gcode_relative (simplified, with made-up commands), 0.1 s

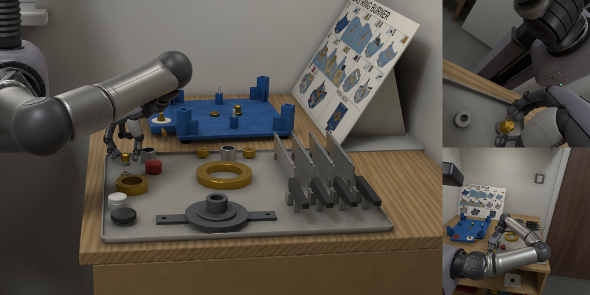R 285 -185 27, -1 0 -100, -86 52 1, 28, tips 12 19 104, 20 60 105, 5 60 105, -8 34 56. Base. Camera 290 -1520 549, 12 93 -36, 99 -13 2

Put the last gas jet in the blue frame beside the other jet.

G91 G1 X-0.1 Y0.5 Z-0.5 A0.0 B0.0 C0.0 S20.9
M100 (thumb) -0.6 5.5 -0.7
M100 (index) 0.0 -6.0 0.0
M100 (middle) 0.0 -5.6 -0.7
